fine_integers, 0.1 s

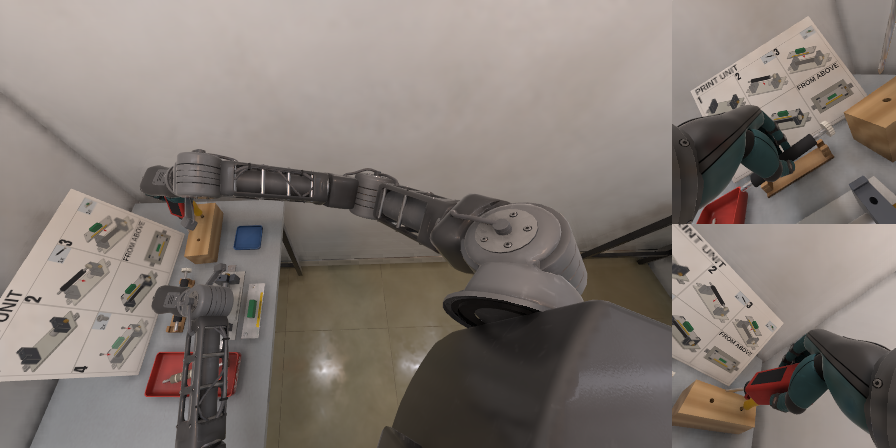R 686 -192 1102, 35 -17 -92, 91 29 30, 36, tips 15 19 124, 21 71 125, 4 70 125, -13 69 122. L 635 0 902, 32 3 -95, -87 -39 -31, 14, tips 16 -33 124, 21 -64 125, 3 -62 125, -13 -60 122. Camera 189 -58 1591, 21 -43 -88, -90 -44 0
68648,-19156,110153,16679,21808,1166,3640,1507,1921,12423,2133,7124,12543,388,6996,12488,-1259,6855,12204,63492,-40,90239,-24301,16050,-3770,1429,1594,-3337,12404,2075,-6353,12497,342,-6179,12505,-1284,-5977,12169

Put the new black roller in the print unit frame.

68604,-19187,110235,16677,21798,1160,2157,1545,4821,11624,2085,5728,12175,414,6117,12190,-1176,6398,12109,58754,-2520,90431,-24303,16030,-3755,0,1592,-5090,11803,2033,-5234,12152,391,-5573,12269,-1250,-5757,12085
